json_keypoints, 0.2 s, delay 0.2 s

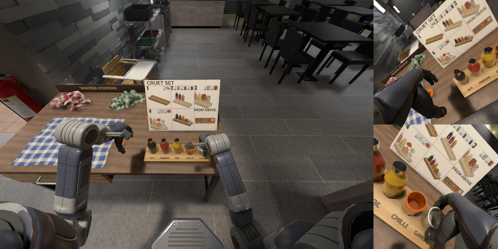R 480 -84 856, 0 0 -100, 100 9 0, 48, tips 15 10 124, 24 74 126, 6 73 125, -11 43 56, -22 42 51. L 429 257 982, -1 0 -100, -100 2 1, 66, tips 15 -6 125, 23 -87 126, 6 -87 126, -10 -40 66, -21 -39 60. Base. Head 0 49. Camera 111 1 1460, 66 0 -75, 0 -100 0
{"right": {"points": [479.9, -83.8, 975.6, 446.3, -86.9, 855.6, 514.2, -80.9, 855.7], "thumb": [15.2, 10.3, 124.3], "index": [23.9, 74.3, 125.6], "middle": [6.0, 72.7, 125.3], "ring": [-10.5, 43.1, 55.6], "little": [-22.1, 41.9, 50.6]}, "left": {"points": [429.7, 257.3, 1101.8, 385.7, 258.0, 982.1, 471.7, 256.4, 981.4], "thumb": [14.7, -6.1, 124.7], "index": [23.4, -87.0, 125.8], "middle": [6.1, -87.2, 125.6], "ring": [-9.7, -40.1, 65.7], "little": [-21.1, -38.9, 59.6]}, "base": [0.0, 0.0, 0.000], "head": [0.002, 0.849]}

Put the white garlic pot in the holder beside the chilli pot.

{"right": {"points": [479.7, -83.1, 975.0, 435.0, -87.6, 855.0, 524.6, -79.7, 855.0], "thumb": [15.1, 2.0, 124.3], "index": [23.8, 89.0, 125.7], "middle": [6.0, 90.6, 125.3], "ring": [-10.5, 42.1, 57.6], "little": [-22.1, 40.9, 51.6]}, "left": {"points": [429.8, 257.4, 1101.6, 385.9, 258.1, 982.0, 471.7, 256.5, 981.3], "thumb": [14.7, -6.3, 124.7], "middle": [6.0, -87.3, 125.6], "little": [-20.9, -38.8, 59.6]}, "base": [0.0, 0.1, 0.000], "head": [0.003, 0.849]}
